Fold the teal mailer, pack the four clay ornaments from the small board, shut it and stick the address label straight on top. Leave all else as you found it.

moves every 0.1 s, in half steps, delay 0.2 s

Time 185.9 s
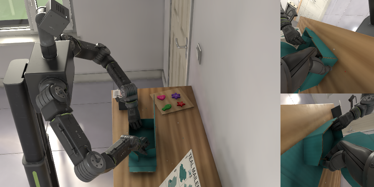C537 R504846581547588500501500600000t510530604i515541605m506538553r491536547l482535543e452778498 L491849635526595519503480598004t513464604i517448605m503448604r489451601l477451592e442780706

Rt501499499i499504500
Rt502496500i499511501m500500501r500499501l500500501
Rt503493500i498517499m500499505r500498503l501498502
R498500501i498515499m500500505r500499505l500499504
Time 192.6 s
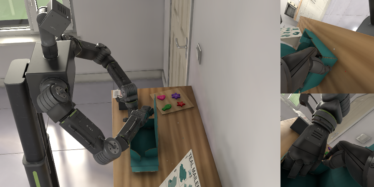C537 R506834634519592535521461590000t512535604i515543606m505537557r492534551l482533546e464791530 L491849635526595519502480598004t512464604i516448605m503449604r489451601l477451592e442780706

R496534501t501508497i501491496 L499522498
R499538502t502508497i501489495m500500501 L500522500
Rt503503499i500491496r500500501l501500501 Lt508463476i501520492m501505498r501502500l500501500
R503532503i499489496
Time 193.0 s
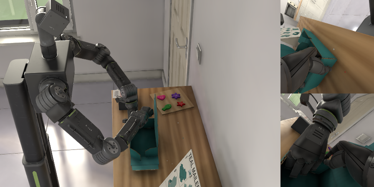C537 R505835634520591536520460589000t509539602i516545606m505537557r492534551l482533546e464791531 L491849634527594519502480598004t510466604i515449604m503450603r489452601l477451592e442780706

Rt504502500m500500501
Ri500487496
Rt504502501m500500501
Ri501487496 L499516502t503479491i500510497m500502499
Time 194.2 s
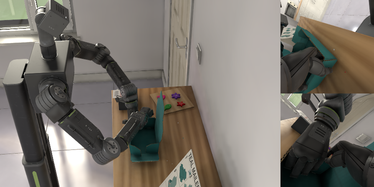C537 R505836634520591537520459589000t510542602i516549607m505537559r492534552l483533547e464791531 L491848635527595519502480598011t511470605i517446605m503447603r490449601l477448592e442780706

Rt503501500i499483494 Lt500503500l500497500
L502500499t501504500i500501500m500500501r500499501
Li500503500
Ri503483495 L506502500m500499501
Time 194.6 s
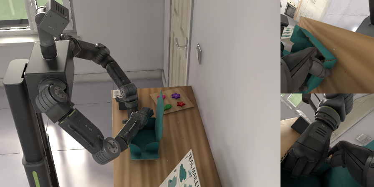C537 R505836634520591537520459589000t510543602i514550607m505537559r492534552l483533547e464791531 L491848635527594519502479598014t511473604i517445604m503449603r490448601l477445592e442780706

Li500501500m500499501r500499500
Lt500500501i500500501m500499501
hold
Lt500499500
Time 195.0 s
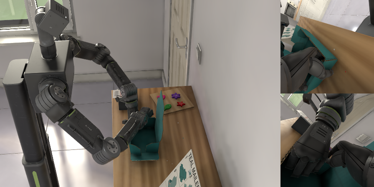C537 R505836634520591537520459589000t509542602i513549607m505537559r492534552l483533547e464791531 L491848635527594519502479598016t512476604i517447605m503448604r490447602l477444592e442780706

hold
R503526497 Lt500496500i501504500m500502501r500502500l500503500
R503518497 Lt500495500i501506500m500504500r500505500l500505500
R503506495 Li500503500m500505500l500505500
R503498495 Lt500495500i500501499m500506500r500505500l500505500
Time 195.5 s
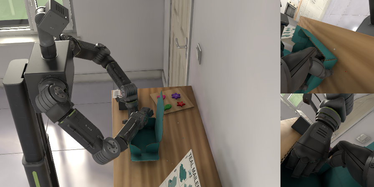C537 R505836634520591537520459589000t509542602i513549607m505537559r492534552l483533547e464791531 L491848634527594519502479598014t512474605i518447606m503448606r490447602l477445592e442780706

R501490498m500500499 Lt500495500m500501500r500505500l500505500
R500480500i502489497r500500499 Lt500497499i500505499r500506500l500506500
R498472499i502489496l500500499 Lt501493497i500507498m500502498
R496476499t504505499i501493498m500500499 Lt501489495i499509498m500504498r500502499
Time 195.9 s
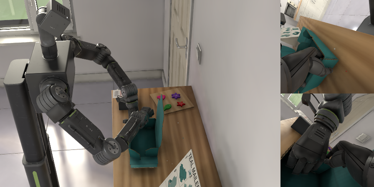C537 R506835634519591536521461590000t510538603i514543605m505537559r492534552l483533547e464791530 L492849635526595519502479598008t513470605i518449605m503451606r490453602l477452592e442780706

Rt504502500i500497499m500500501 Lt501487495r500502499
Rt504503500i499497499r500500501l500500501 Lm500502499
Rt504509497i501490496m500500501
Rt504510497i501489496m500500498r500501499l500501499
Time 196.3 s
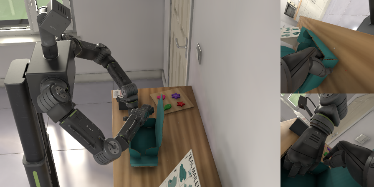C537 R506831634519592535521461590000t509537604i515543606m505537558r492534551l482533546e464790530 L492849635526595519502479598006t513470604i517452605m503452605r489454602l477455592e442780706

Rt504508497i501490496
Rt504505498i500493497m500500497r500500498
Rt504499500i500499500m500500499 L496498499
Rt504500500i500503501m500500502r500499502l500499502 L493498498
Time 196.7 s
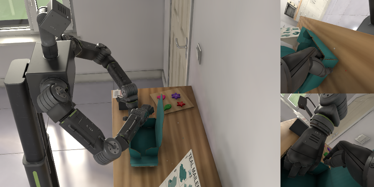C537 R506831634519592535521461590000t508536604i514540604m505537557r492535551l482534546e464790530 L492849635526595519502480598006t513470604i517452605m503452605r489455602l477455592e442780706

Rm500500504r500499503l500499503
Rt504505499i502497499
Rt503506498m500500501r500500501l501500500
Rt503505499i501497499m500500499r500501499
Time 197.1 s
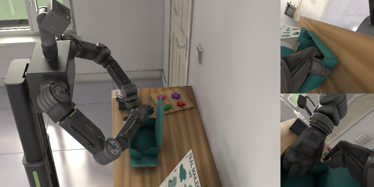C537 R506831634519592535521461590000t509535604i515541605m505537560r492534553l482533548e464790530 L491848635526595519502480598006t513470604i517451606m503452605r489455602l477455592e442780706

Rt502501500i499501500m500500499r499500500
Rm500500501l500500501
Rt502501500i499502501m500500502r500500502
Rt503501500m500500502r500500502l500500502
R495492489t503500500i501503501m500500502
R489476463498498501500t502492501i500508502e502480464
R479466433492498502500t502483500i499517501r500500501e499470438
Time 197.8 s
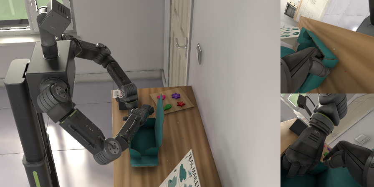C537 R506831634519592535521461590000t509535604i515543606m505537561r492534554l482533549e464790529 L491848635526595519502480598006t513470604i517451606m503452605r489455602l477455592e442780706

R470468409482496503500t501480500i498519500 Lt500488496m500501500
R461478395474496505500i498514498
R458486389471494506500
R458490389469494507500
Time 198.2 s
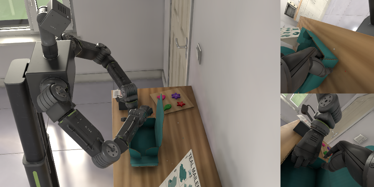C537 R502827622518594530520467592017t512519605i514560607m505537562r492534555l482533550e463785517 L491849635526595519502480598006t513470604i517451606m503452605r489455602l477455592e442780706

R458492389467494507500t501500500
R460492389467494507500i499500500
R461494386469494507500
R468500389474494505500
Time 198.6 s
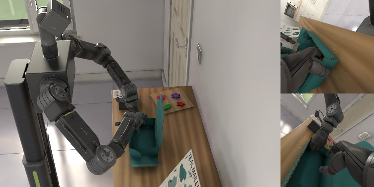C537 R495825602514598513518485597024t512514605i513564605m505537562r492534555l482533550e459776503 L491849635526595519502480598006t512470604i517451606m503452605r489455602l477455592e442780706

R482508393483496505500
R493512410
R498510442
hold
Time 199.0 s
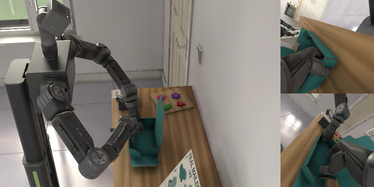C537 R491826583511599500515499599023t513515605i512564605m505537562r492534555l482533550e453768492 L491848634526595519502480598006t512470604i517451606m503452605r489455602l477455592e442780706

hold
hold
hold
hold
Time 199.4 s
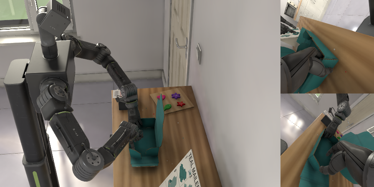C537 R491827577510599499515500599023t513515605i512564605m505537562r492534555l482533550e451767491 L491849634526595519502479598006t512470604i517451606m503452605r489455602l477455592e442780706

R499528502500504500500 Lt499489496r501503499
R500558506500508500500
R502574506500508500500
R503566503
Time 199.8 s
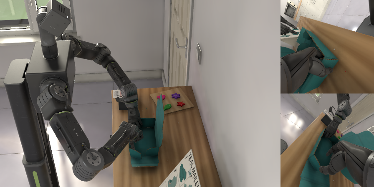C537 R491831578510599498517500599023t513515605i512564605m505537562r492534555l482533550e451769492 L491848634526595519502479598006t512470604i517451606m503452605r490455602l477455592e442780706

R502542499
hold
hold
hold
